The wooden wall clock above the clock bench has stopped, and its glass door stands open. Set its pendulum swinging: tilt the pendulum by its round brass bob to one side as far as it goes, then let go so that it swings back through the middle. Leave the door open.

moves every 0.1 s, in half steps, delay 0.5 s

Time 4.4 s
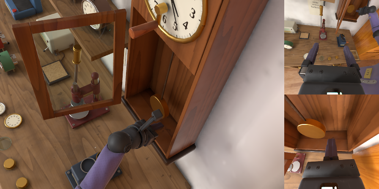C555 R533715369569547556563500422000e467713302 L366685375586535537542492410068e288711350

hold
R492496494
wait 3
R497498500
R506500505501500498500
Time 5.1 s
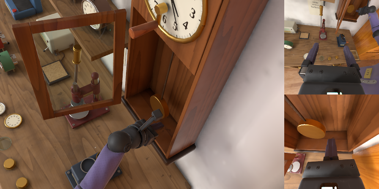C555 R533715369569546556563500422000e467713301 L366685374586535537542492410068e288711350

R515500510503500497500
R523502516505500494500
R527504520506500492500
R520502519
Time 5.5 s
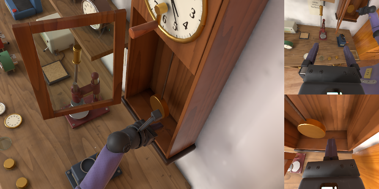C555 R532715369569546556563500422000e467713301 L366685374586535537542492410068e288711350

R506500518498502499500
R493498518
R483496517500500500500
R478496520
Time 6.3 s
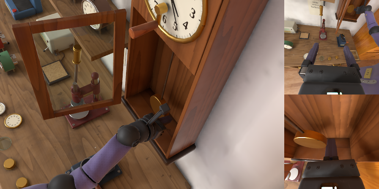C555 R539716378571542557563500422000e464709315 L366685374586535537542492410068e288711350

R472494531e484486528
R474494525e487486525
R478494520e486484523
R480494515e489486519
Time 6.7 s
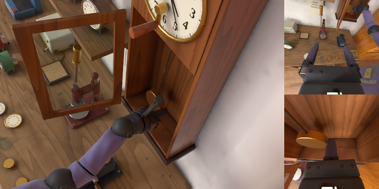C555 R535716385570543557563500422000e462707319 L366685374586535537542492410068e288711350

R484496510
R486496507
R486496504
hold
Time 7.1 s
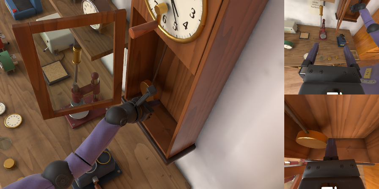C555 R530715392570543557563500422000e460705323 L366685374586535537542492410068e288711350

hold
hold
hold
R474496494500498503500
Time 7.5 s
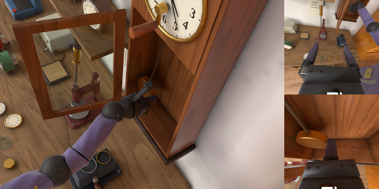C555 R529715394571543556562500422000e458703325 L366685374586535537542492410068e288711350

R456494481498498506524
R435490466494496508500e533520439
R419484450491496511540e532504433
R423482436491500511540e525498435
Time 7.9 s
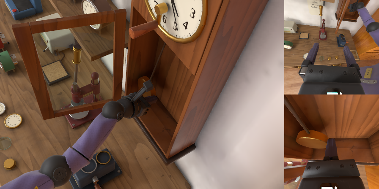C555 R529715394571543556562500422000e458703325 L366685374586535537542492410068e288711350

R435486435491500511540
R445488438492500509533
R450488448495500506500
R458488463496500505500
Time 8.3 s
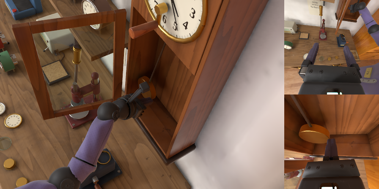C555 R519714390568548555563500422013e465707312 L366685375586535537542492410068e287711349

R469490474
R480494486
hold
hold
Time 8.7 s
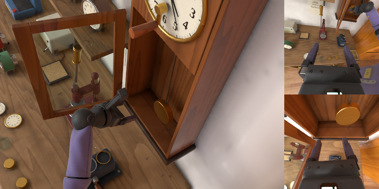C555 R505710377566554552563500422068e469705299 L366685374586535537542492409068e288711351

hold
hold
R497496497
hold
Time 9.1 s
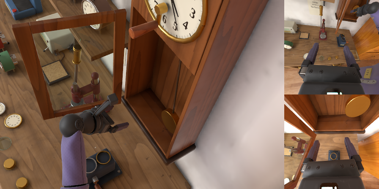C555 R499709373565556552563500422068e469704297 L365685374586535537542492410068e288711351

hold
hold
hold
hold
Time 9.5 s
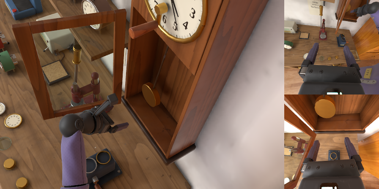C555 R499709373565556551563500422068e469704297 L366685374586535537542492410068e288711351

hold
hold
hold
hold
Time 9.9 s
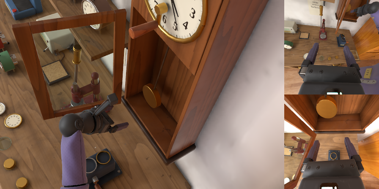C555 R499709373565556552563500422068e469704297 L366685374586535537542492410068e288711351

hold
hold
hold
hold
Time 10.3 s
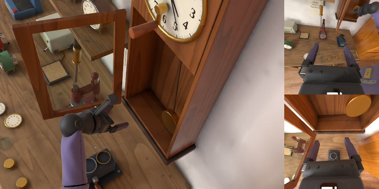C555 R499709373565556552563500422068e469704297 L366685374586535537542492410068e288711351

hold
hold
hold
hold
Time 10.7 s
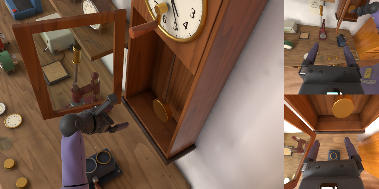C555 R499709373565556552563500422068e469704297 L366685374586535537542492410068e288711351

hold
hold
hold
hold
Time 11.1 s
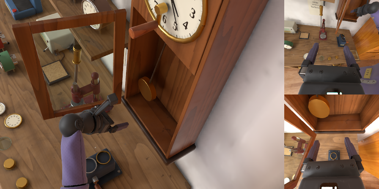C555 R499709373565556552563500422068e469704297 L366685374586535537542492410068e288711351

hold
hold
hold
hold
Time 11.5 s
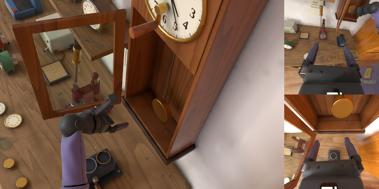C555 R499709373565556552563500422068e469704297 L366685374586535537542492410068e288711351

hold
hold
hold
hold
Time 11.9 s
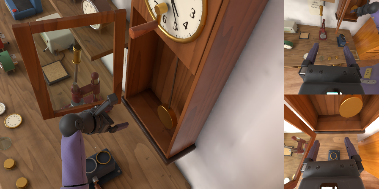C555 R499709373565556552563500422068e469704297 L366685374586535537542492410068e288711351

done
